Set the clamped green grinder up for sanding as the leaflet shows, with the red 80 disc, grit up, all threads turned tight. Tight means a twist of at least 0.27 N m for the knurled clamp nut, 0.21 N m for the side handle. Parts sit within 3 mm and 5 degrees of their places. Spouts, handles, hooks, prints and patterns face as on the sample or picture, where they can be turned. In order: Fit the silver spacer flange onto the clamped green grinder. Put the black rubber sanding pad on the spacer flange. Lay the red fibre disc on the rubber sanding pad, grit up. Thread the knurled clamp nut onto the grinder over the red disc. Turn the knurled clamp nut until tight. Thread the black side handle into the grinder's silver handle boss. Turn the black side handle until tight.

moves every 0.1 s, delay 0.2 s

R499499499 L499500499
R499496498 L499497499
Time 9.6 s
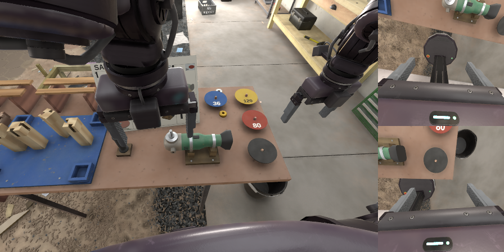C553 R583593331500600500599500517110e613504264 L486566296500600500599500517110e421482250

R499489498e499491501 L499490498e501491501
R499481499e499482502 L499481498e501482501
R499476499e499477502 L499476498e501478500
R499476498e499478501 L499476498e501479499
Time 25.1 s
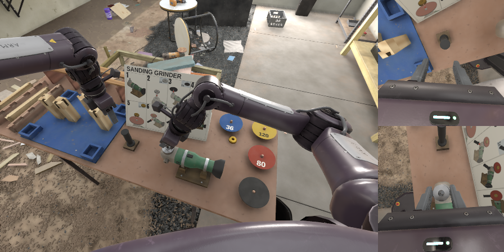C553 R478634336456588517534499594037e580582310 L425626356500600500574500433052e406529288

hold
R501504499
R502510499
R502514499
R501515499
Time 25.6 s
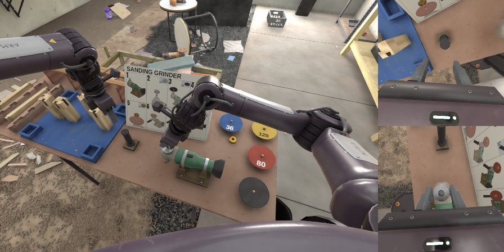C553 R478635336456588517534499594037e580583310 L425626356500600500574500433052e406529288

R502516498
R502514498
R502509498
hold
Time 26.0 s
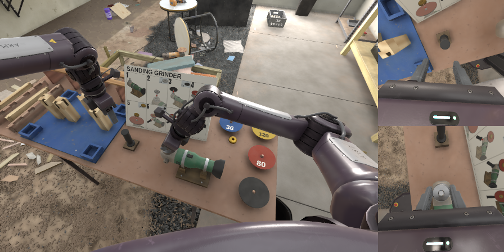C553 R478641336456588517534499594037e581585308 L425626356500600500574500433052e406529288

hold
hold
R502499498500499500515
hold
hold
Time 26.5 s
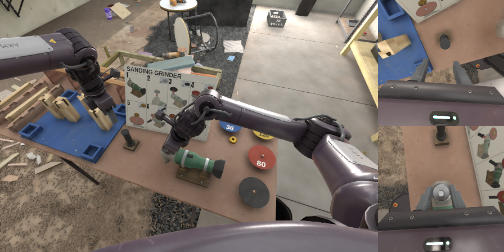C553 R478644336456588517534499594037e582586308 L426626356500600500574500433052e406529288

hold
hold
R500499500
hold
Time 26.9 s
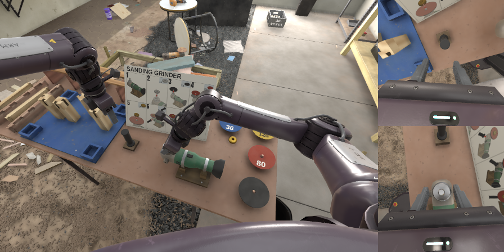C553 R479644336456588516534499594052e582586308 L425626356500600500574500433052e406529288

hold
hold
R501491499
R501481499500500500487
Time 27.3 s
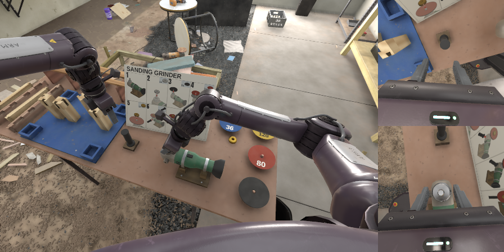C553 R478644336456588516534499594052e582586308 L425626356500600500574500433052e406529288

R501471499
R502465498503500499500e497483510
R514469495508499498500e511476507
R529480492512497496500e526477499
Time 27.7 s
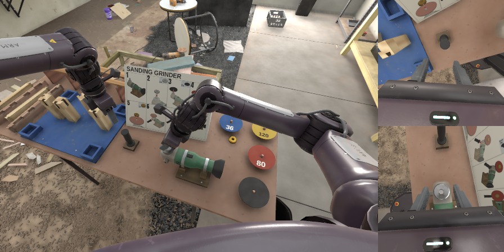C553 R479635336456588517534499594052e581584309 L425626356500600500574500433052e406529288

R540495488513497497500
R546507485512498497500
R549513483511498497500
R548514483511497497500
